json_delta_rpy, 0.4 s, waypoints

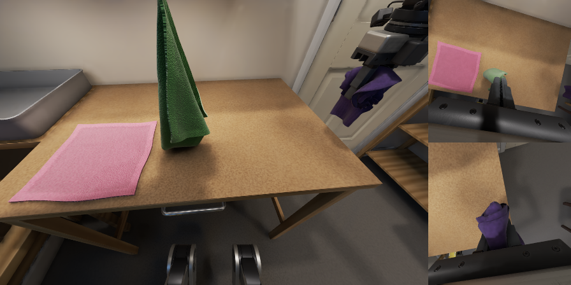R 445 -351 250, 0 -1 -100, 9 -100 1, 23. L 404 76 437, 35 2 -94, 10 -100 1, 2. Base. Head 0 47. Camera 119 0 423, 68 0 -73, 0 -100 0

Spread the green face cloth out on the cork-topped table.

{"right": {"position": {"x": 0.5, "y": -0.1, "z": -0.4}, "rotation": {"roll": 0.0, "pitch": 0.0, "yaw": 0.1}, "grip": 0.18}, "left": {"position": {"x": -2.6, "y": -38.3, "z": -91.7}, "rotation": {"roll": -1.2, "pitch": 11.5, "yaw": -0.1}, "grip": 0.01}, "base": {"forward": -0.1, "left": 0.0, "turn_left": 0.0}}
